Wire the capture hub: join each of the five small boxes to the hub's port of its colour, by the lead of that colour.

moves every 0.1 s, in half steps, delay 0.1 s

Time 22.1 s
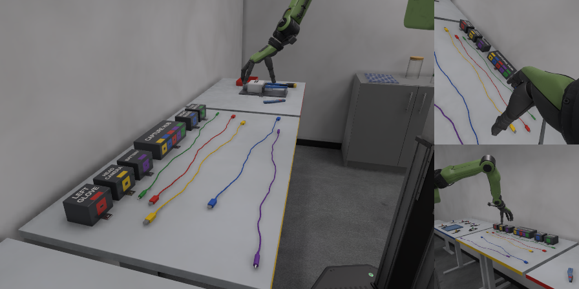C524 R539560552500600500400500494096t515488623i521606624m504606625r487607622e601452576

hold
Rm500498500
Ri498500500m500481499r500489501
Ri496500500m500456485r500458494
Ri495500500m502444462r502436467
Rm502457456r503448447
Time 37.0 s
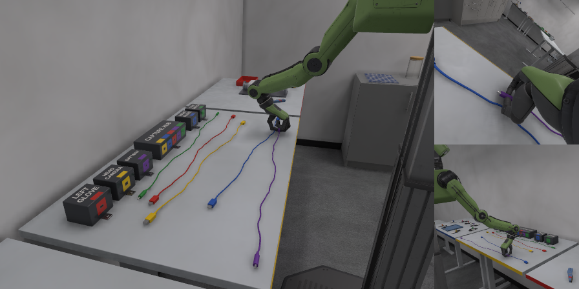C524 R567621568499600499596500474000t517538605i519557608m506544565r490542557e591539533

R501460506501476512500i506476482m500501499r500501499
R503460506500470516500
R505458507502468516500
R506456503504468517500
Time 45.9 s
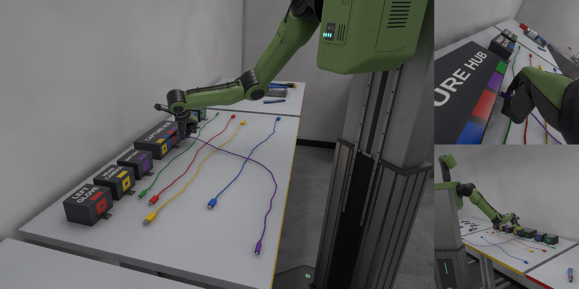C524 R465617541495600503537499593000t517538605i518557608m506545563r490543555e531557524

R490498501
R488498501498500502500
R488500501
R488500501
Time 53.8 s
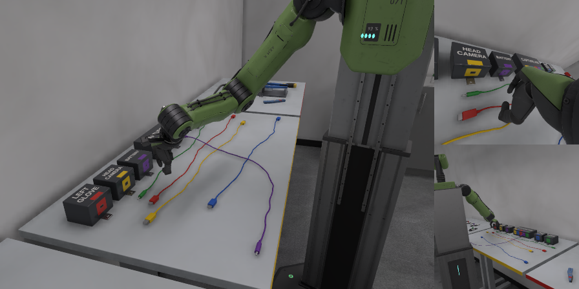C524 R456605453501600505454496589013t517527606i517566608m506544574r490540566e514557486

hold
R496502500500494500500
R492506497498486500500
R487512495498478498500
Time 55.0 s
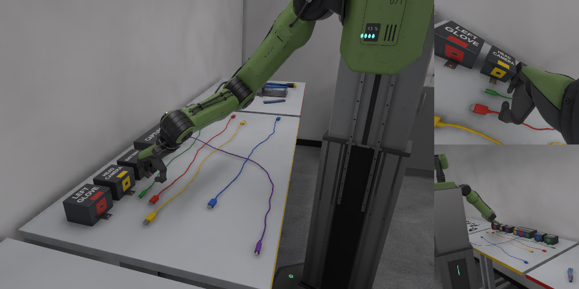C524 R448612449501600504416499554013t517527606i517566608m506544574r490540566e515556492

R489514491502472502500
R493510493502478502500
R495506493500484502500
hold
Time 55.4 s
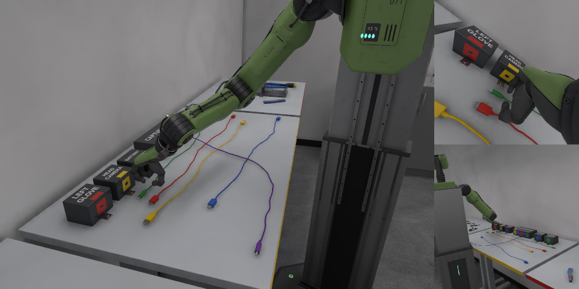C524 R446615447499600505407498536013t517527606i517566608m506544574r490540566e516556494

R500500498500498500500
hold
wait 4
R494512499498498500500
R486524496496496500500
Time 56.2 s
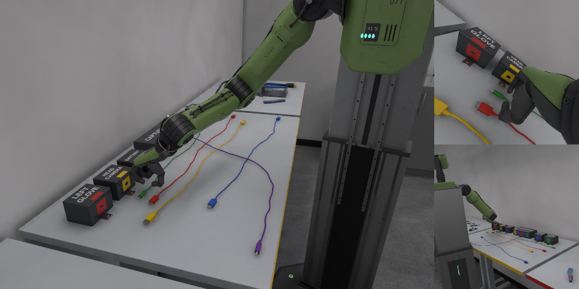C524 R445615447499600504406498534013t517527606i517566608m506544574r490540566e516556494

R484536496496496500500
R486538496494496499500
R492532499496496500500
R498522500498496500500t500504500i500496500
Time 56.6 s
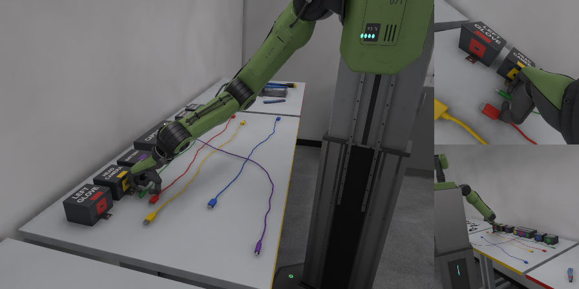C524 R442622446500600501405499532013t517527606i517566608m506544574r490540566e516557491

Rt501505500i501495500
R500506500i501495500
R498506502500500500500i500495500
Ri500495500
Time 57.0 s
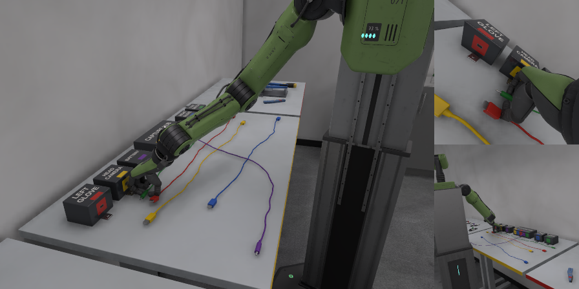C524 R443624445500600500405500530007t516530607i518562608m506544574r490540566e516558490

R497504506t502503500i500495500
Rt502504500i500496501
Rt502504500i501496501
R499504506t502500499i500500501
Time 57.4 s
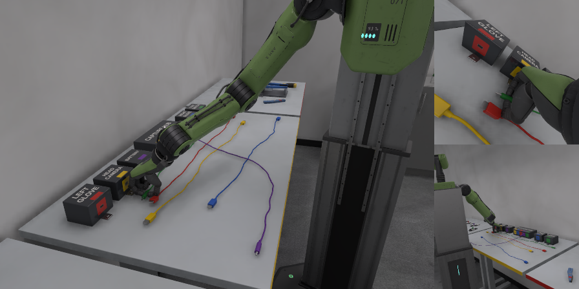C524 R442624445500600500405500530002t516533607i519557607m506544574r490540566e516558490

Rt502510495i502491495m500500499r500500498
Rt503520488i504482488m500500497r500500497
Rt504526483i505477482
Ri505478483m500500497r500500497
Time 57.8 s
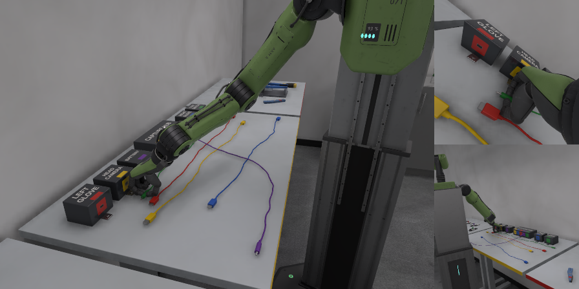C524 R442624445500600500405500530000t517535605i519555607m506544572r490540564e516558490

Rm500500497r500500497
Rm500500497
Rt504523485i505477483m500500497r500500497
hold
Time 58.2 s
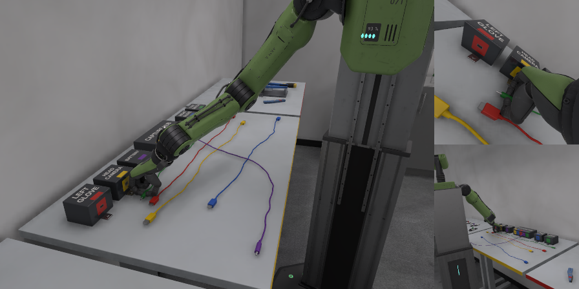C524 R442624445500600500405500530000t517537604i519556607m506544569r490540561e516558491

R502502504m500500497r500501497
R504488502502502500500
R506470501502504502500
R515462494500514500500m500500497r500501498
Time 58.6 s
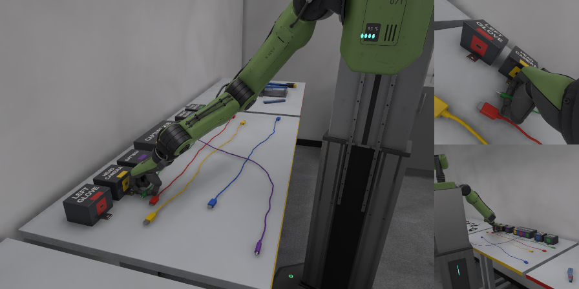C524 R443622446499600501405499531000t517537605i519556608m506544566r490541558e516558491

R528468487496526498500
R530476483494534495500
R526480487494538495500i506477481m500501499r500501499
R517480490494538495500
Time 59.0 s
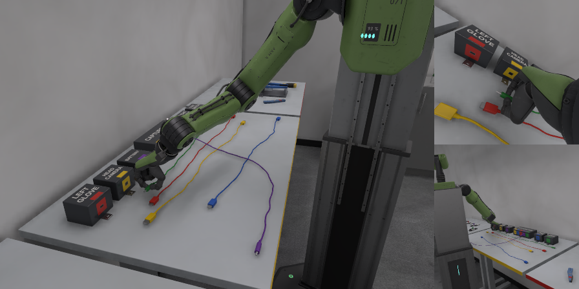C524 R447616443501600498412502548000t517537605i519556608m506544563r490542556e516558491

R511480493496540498500
R507478495496540498500
R507476495498540498500
R504478496498532500500
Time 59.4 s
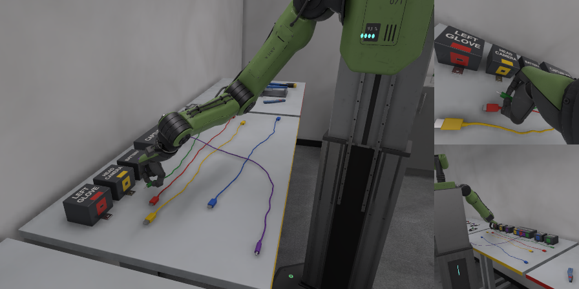C524 R450612442501600494429505570000t517537605i519556608m506545562r490543556e515558485

R504484498500524500500
R502492500500514500500
hold
hold
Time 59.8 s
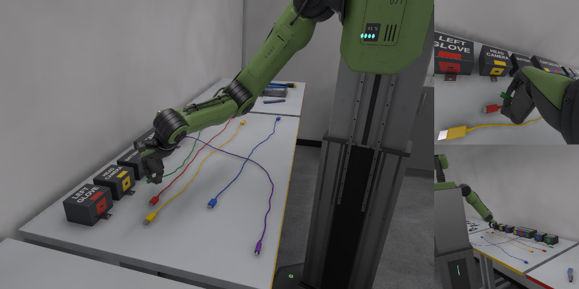C524 R450609441501600493441506580000t517537605i519556608m506545562r490543556e514558481

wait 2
B499500498
B497500489
B493500475
B489500460
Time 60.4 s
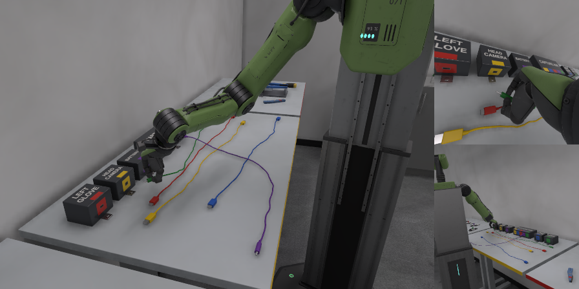C524 R450609444501600494442506581000t517537605i519556608m506545562r490543556e514558482

R502498504 B485501448
R502498504 B483501438
R502500504 B481501431
B479501426
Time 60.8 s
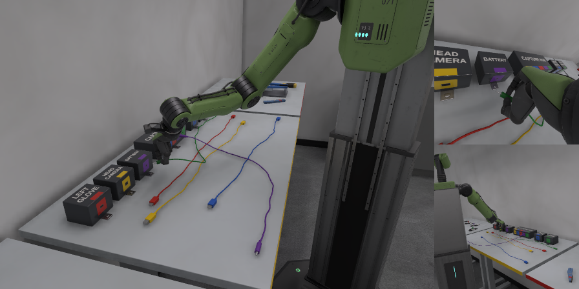C524 R453609475499600494456505589000t517537605i519556608m506545562r490543556e521558500

B478502422
B477502420
B478502424
B480501431
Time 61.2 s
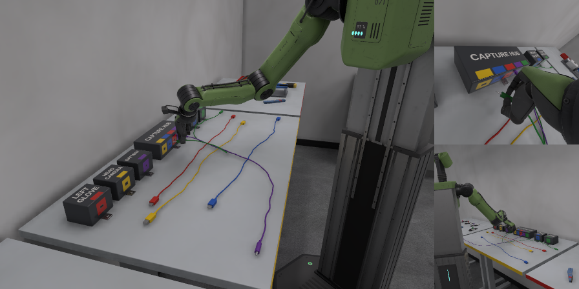C524 R466609517498600494477505597000t517537605i519556608m506545562r490543556e537558525

B483501438
B485501447
B488501457
R500498500 B492500472
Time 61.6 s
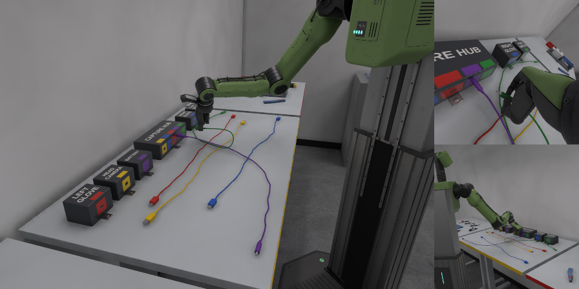C524 R482609545497600494494505600000t517537605i519556608m506545562r490543556e555558543

R498498498 B496500486
hold
R496500496
hold
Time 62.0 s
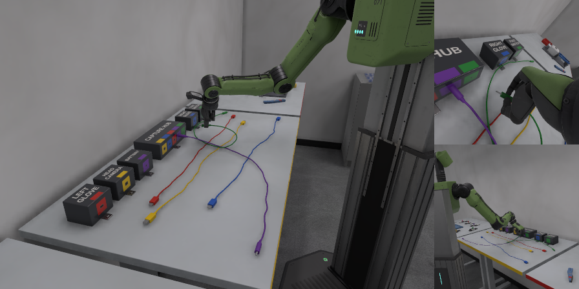C524 R485609551497600494497506600000t517537605i519556608m506545562r490543556e560558547

hold
hold
hold
hold
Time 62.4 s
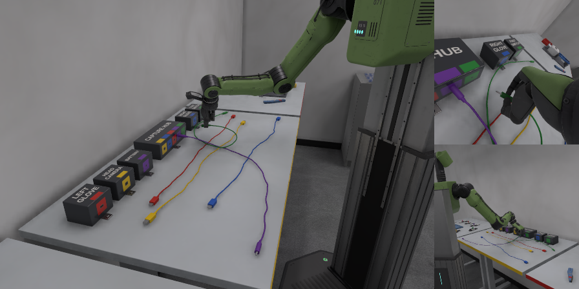C524 R485609551497600494497506600000t517537605i519556608m506545562r490543556e560558547

hold
hold
hold
hold
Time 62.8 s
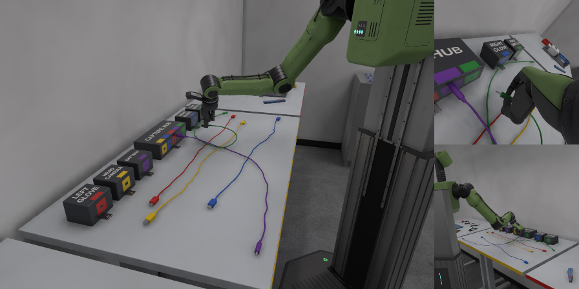C524 R485609551497600494497506600000t517537605i519556608m506545562r490543556e560558547

hold
hold
R492502499498506502500
R484504498498514502500
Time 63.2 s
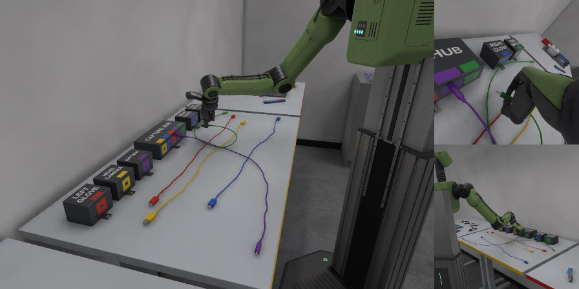C524 R485609551497600494498506600000t517537605i519556608m506545562r490543556e560558547

R476508497496522502500
R470512497494528503500
R468518495494534503500
R468522495494536503500
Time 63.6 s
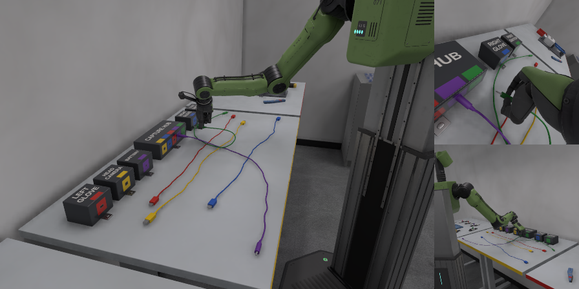C524 R480611551493599491514510598000t517537605i519556608m506545562r490543556e554557543

R470522497494530503500
R472520499494522503500t503522485i506476480
R478516502496514502500
R484510502498506502500
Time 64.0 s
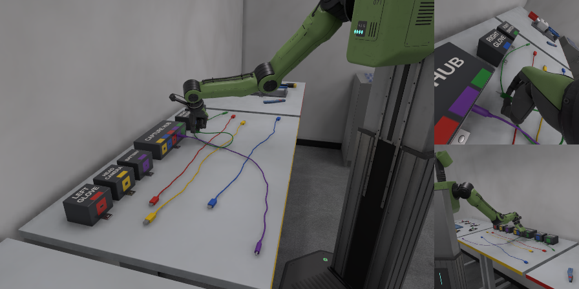C524 R474616550490599488533515593000t517537605i519556608m506545562r490543556e545553536

R490506503498502502500
R494502503
hold
hold
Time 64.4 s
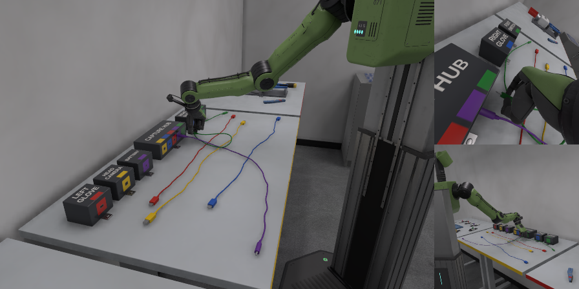C524 R472617550489598487535516592000t517537605i519556608m506545562r490543556e541551534

hold
R500500500
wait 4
R494498499
R488500501498502500500
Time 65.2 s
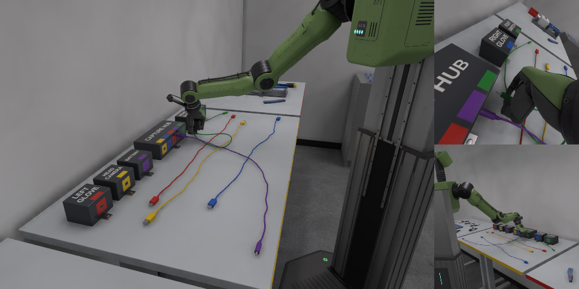C524 R471617550489598487535516592000t517537605i519556608m506545562r490543556e541551534

R486500502498502502500
R488500503
R492498503
R492498503498500500500
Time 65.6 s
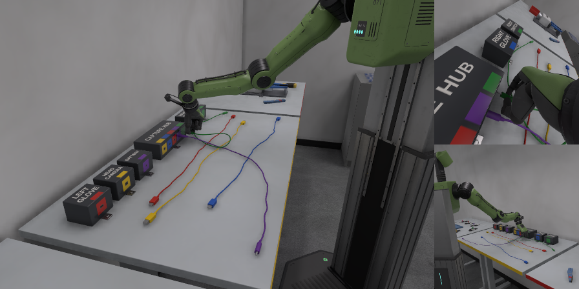C524 R469617551488598485535518592000t517537605i519556608m506545562r490543556e539550533

R492500503
R490498503
R490498503498500502500
R488498503
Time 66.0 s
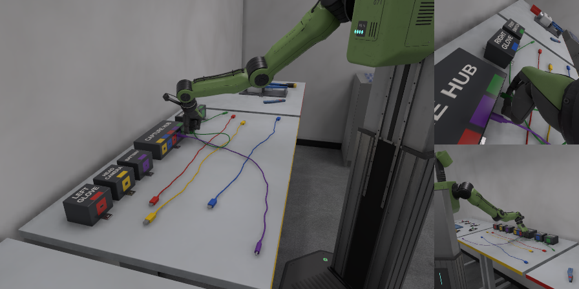C524 R467617551488598484536519591000t516537605i519556608m506545562r490543556e536548532

hold
hold
hold
hold
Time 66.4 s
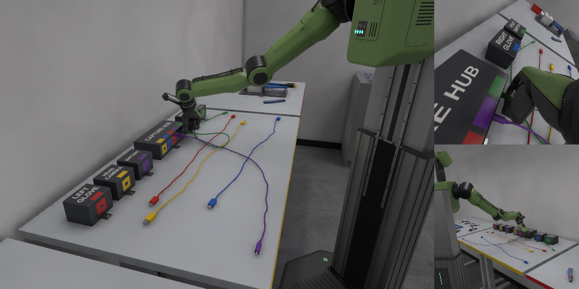C524 R466617552488598484536520591000t516537605i519556608m506545562r490543556e535547532

Rt505522486i506476479
hold
Rt505523485i506475478
R492498499t505524484i506475477
R488498501498498502500
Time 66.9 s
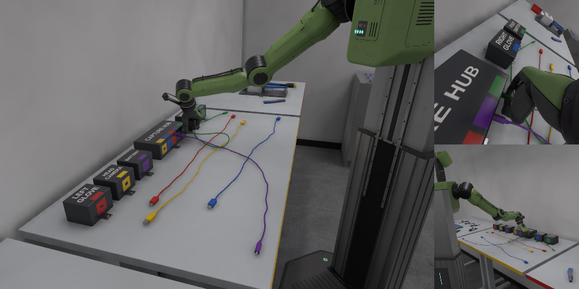C524 R466617552487598484536520591000t516537605i519556608m506545562r490543556e535546532

R484498500i507474477
R482496500
R480496502498500504500t506524484
R478496502
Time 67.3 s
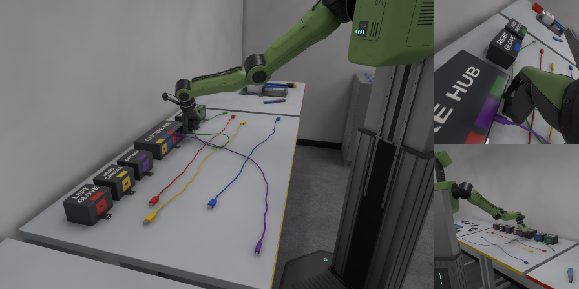C524 R466617552487598483535521591000t515537605i519556608m506545562r490543556e534545531

R476494501498498504500t507524482i507475479
R474494501
R474494499498498502500
R476494499498498502500
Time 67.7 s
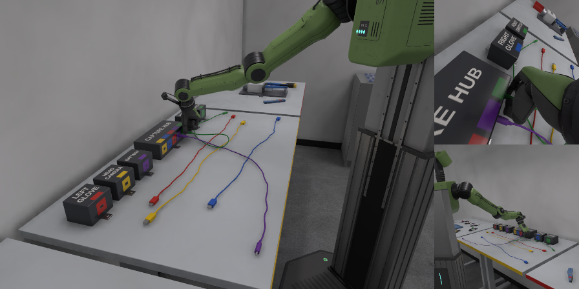C524 R465617552486597481536522591000t513538604i519556608m506545562r490543556e532544531

hold
hold
hold
R486496500
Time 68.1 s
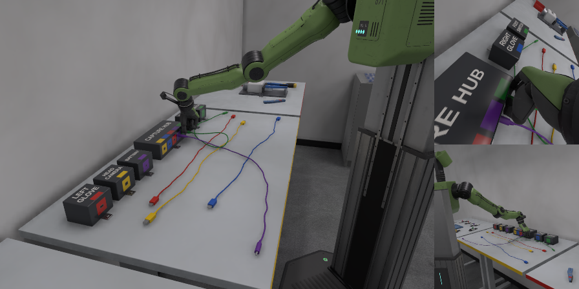C524 R464617552486597481536523591000t513538604i518557608m506545563r490543556e531542530

hold
hold
R492498499502498502500
R498498500502498500500
R504500500502498498500
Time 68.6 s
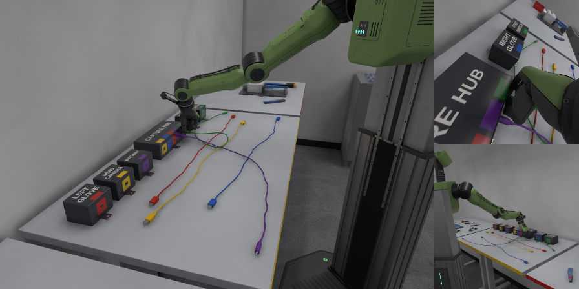C524 R464617552486597482536522591000t514538604i518557608m506545563r490543556e532543530

R506500501502498498500t505518489i504480487
Rt501506497i501493497
R504500500t499499500i500501500
Rt499498500i499502500
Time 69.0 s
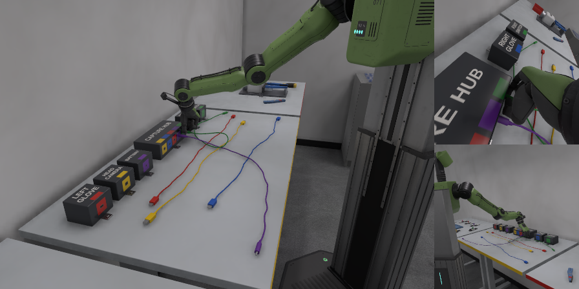C524 R464617552487598483535521591000t514537605i518557608m506545563r490543556e534545531

Rt500497500i500503500
Rt500496501i500504500m500500501r500500501
Rt502494501i500505499m500499505r500498505
Rt503495501m500498507r500499505
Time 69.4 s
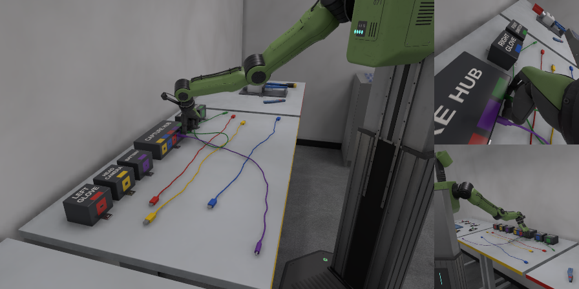C524 R465617553487598483535520591005t514533605i518561608m506545563r490543556e534545531

Rt503497501m500498508r500499505
Rt502500500m500500506r500499506
R502498498t501501500m500501504
R513498495502500498500m500501503
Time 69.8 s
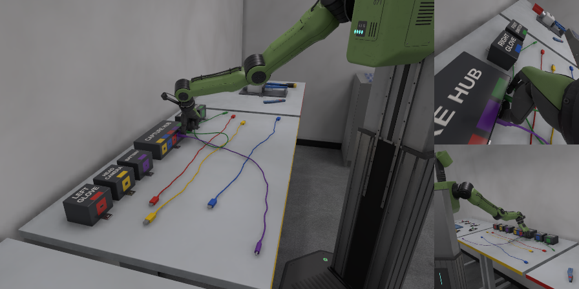C524 R465617553487598483535520591009t517529606i518564607m506543572r490541563e534545532

R521500494504500498500
R523500494504500498500r500500501
R517500494
R509500495
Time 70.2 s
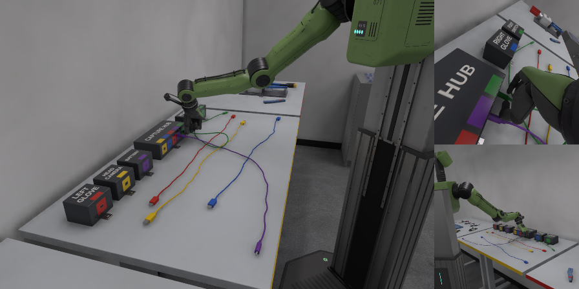C524 R468617552488598486535518592009t517530606i518564607m506544574r490540566e538549533

hold
hold
R500500500500500500500
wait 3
R500482500502500500500t500496500i499503500
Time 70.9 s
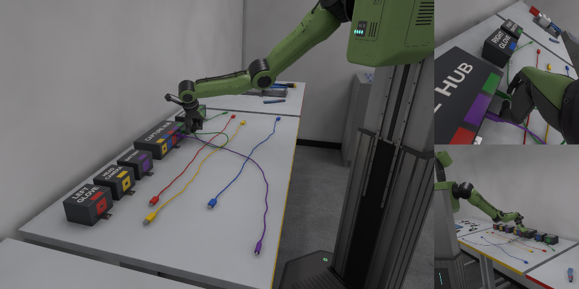C524 R469617551488598486535518592009t517530606i518564607m506544574r490540566e539550533

R502462502504502498500
R501442508504510496500
R500436516505518494500
R495438524503526492500
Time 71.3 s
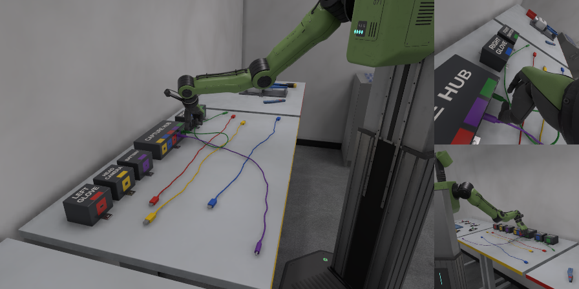C524 R469611552489599488538515591014t517526606i517567607m506544574r490540566e539549535

R493444531501532490500
R494450536499536490500
R498450536499538492500
R504450537499538492500
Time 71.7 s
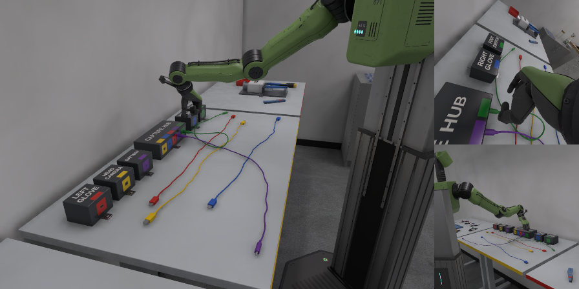C524 R468599558492599491557512581014t518526606i517567607m506544574r490540566e531540535

R506448535499538494500
R508446535499538494500
R510446533497536494500
R514446534496536496500
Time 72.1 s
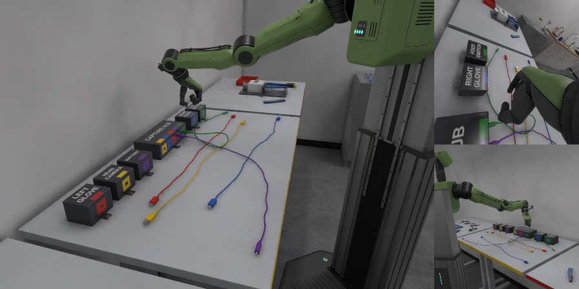C524 R469588565495600492578509562014t518526606i517567607m506544574r490540566e523527537

R517444532496538496500
R521444532496538498500
R521444530494538497500
R525446529494538497500
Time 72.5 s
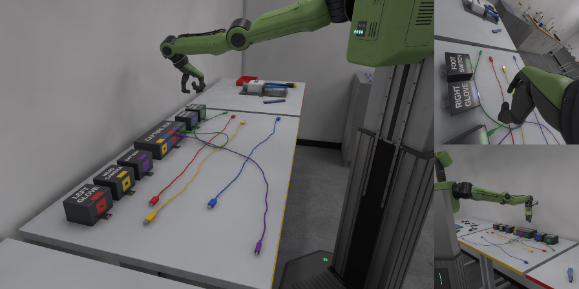C524 R472577572495599490592508539014t518526606i517567607m506544574r490540566e519513540

R527448527492536497500
R524458521494528499500
R519470514496520500500
R509484507498512500500
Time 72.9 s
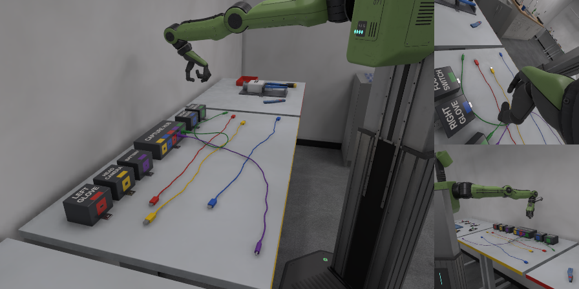C524 R477567578493599487599509515014t518526606i517567607m506544574r490540566e518500546

R504494500
hold
hold
hold
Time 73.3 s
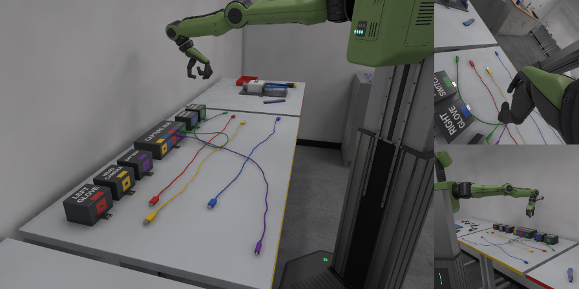C524 R478564579493599486599509509014t518526606i517567607m506544574r490540566e518497547

hold
B502500497
B508500487
B518500472
R500500502 B527499457
